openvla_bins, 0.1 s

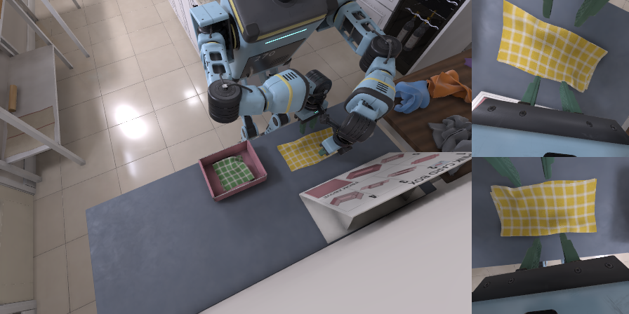R 285 -115 863, 13 57 81, -87 46 -19, 38. L 346 -27 820, -1 28 96, 87 -47 15, 39. Base. Camera 819, -6 -45 -89

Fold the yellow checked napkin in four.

129 126 130 127 132 132 89 126 129 129 127 130 133 90 128 128 128
